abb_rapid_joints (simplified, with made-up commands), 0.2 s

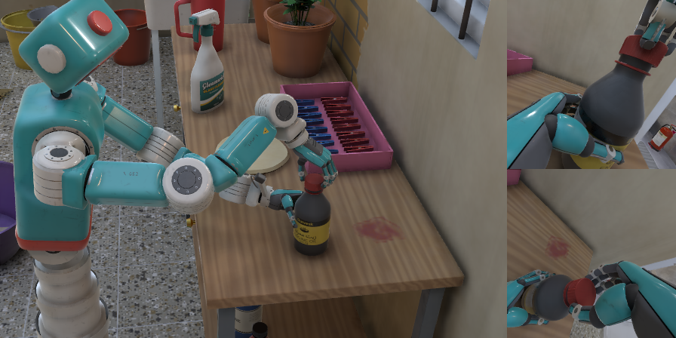R joints 91 18 -51 62 36 -94 44, 507 -127 965, 0 0 -100, 96 -29 0, 31, tips 10 9 82, 14 50 83, 3 51 82, -9 47 80, -18 49 72. L joints 56 -5 -55 59 -23 -26 139, 506 -121 868, 43 -87 -24, -90 -44 -5, 63, tips 10 6 82, 14 -67 83, 3 -66 84, -8 -65 81, -18 -62 71. Torso joints 272. Camera 221 -1114 1673, 14 82 -56, 99 -15 3
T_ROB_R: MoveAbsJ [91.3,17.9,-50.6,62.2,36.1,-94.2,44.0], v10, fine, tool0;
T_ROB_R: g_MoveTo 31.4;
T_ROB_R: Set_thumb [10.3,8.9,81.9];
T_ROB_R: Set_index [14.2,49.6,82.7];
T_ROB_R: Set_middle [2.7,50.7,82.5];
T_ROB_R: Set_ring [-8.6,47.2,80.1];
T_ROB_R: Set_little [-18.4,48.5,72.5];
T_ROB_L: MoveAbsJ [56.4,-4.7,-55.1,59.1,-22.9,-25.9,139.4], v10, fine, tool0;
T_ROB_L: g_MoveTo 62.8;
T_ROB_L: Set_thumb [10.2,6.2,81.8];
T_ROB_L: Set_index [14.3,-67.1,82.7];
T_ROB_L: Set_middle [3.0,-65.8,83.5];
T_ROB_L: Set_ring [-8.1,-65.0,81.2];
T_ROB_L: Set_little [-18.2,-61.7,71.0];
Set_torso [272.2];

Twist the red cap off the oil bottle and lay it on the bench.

T_ROB_R: MoveAbsJ [89.8,21.9,-45.8,61.4,49.8,-85.7,15.1], v100, fine, tool0;
T_ROB_R: g_MoveTo 14.1;
T_ROB_R: Set_thumb [11.3,32.4,75.9];
T_ROB_R: Set_index [13.1,38.2,79.7];
T_ROB_R: Set_middle [2.6,46.1,81.4];
T_ROB_R: Set_ring [-8.6,46.9,80.0];
T_ROB_R: Set_little [-18.3,47.1,72.5];
T_ROB_L: MoveAbsJ [56.3,-4.7,-55.0,59.1,-23.1,-25.9,139.5], v10, fine, tool0;
T_ROB_L: g_MoveTo 48.1;
T_ROB_L: Set_thumb [7.2,-37.7,77.7];
T_ROB_L: Set_index [13.7,-47.6,84.7];
T_ROB_L: Set_middle [3.0,-47.4,81.9];
T_ROB_L: Set_ring [-8.0,-56.6,82.0];
T_ROB_L: Set_little [-18.2,-61.8,71.6];
